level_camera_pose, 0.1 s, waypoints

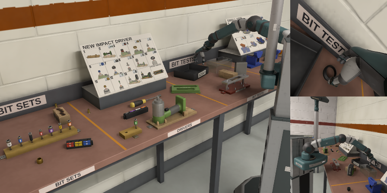R 402 640 2120, -1 100 1, -56 -2 83, 64, tips 15 7 125, 21 86 126, 4 86 125. Base. Camera 690, -2 40 92, 100 4 0
R600660780499600501444498583064t500500500i500500500m500500500 B500500500

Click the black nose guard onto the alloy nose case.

R601661780i500501500
